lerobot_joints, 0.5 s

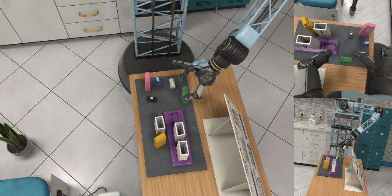R joints -69 89 -57 113 68 36 151, 588 33 176, 6 -56 -82, -100 -10 0, 64, tips 0 -45 176, 30 124 157, 0 42 178, -30 122 159. Torso joints 779. Camera 1148 -178 1229, -45 3 -89, 9 100 -1
{"j1.pos": -68.5, "j2.pos": 89.0, "j3.pos": -57.4, "j4.pos": 113.0, "j5.pos": 68.2, "j6.pos": 36.2, "j7.pos": 151.0, "grip.pos": 42, "thumb_x.pos": 0.0, "thumb_y.pos": -44.7, "thumb_z.pos": 175.9, "index_x.pos": 30.3, "index_y.pos": 124.5, "index_z.pos": 157.2, "middle_x.pos": 0.0, "middle_y.pos": 42.2, "middle_z.pos": 177.8, "ring_x.pos": -30.3, "ring_y.pos": 122.1, "ring_z.pos": 159.3, "t1.pos": 778.8}

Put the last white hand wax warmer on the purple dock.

{"j1.pos": -76.3, "j2.pos": 98.9, "j3.pos": -59.3, "j4.pos": 112.3, "j5.pos": 57.5, "j6.pos": 27.6, "j7.pos": 159.6, "grip.pos": 42, "thumb_x.pos": 0.0, "thumb_y.pos": -44.7, "thumb_z.pos": 175.9, "index_x.pos": 30.3, "index_y.pos": 124.5, "index_z.pos": 157.4, "middle_x.pos": 0.0, "middle_y.pos": 43.0, "middle_z.pos": 177.8, "ring_x.pos": -30.3, "ring_y.pos": 125.1, "ring_z.pos": 156.4, "t1.pos": 779.3}
